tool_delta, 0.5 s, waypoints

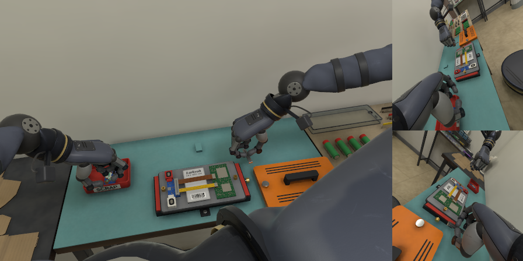R 96 562 540, -5 100 -1, -98 -5 -18, 0, tips 17 36 105, 20 54 107, 7 43 69, -10 41 62, -22 40 56. L -238 515 428, 0 100 0, -86 0 -50, 7, tips 17 -31 106, 18 -63 108, 7 -43 74, -10 -40 66, -21 -39 59. Base. Camera 608, -4 65 76, 100 6 0

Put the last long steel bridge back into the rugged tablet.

R541592512502501502501t500502499i500498499m500500500r500499500l501499500 L500500500500500500501t500500500i500500500m500500500r500500499l500500500 B500500500
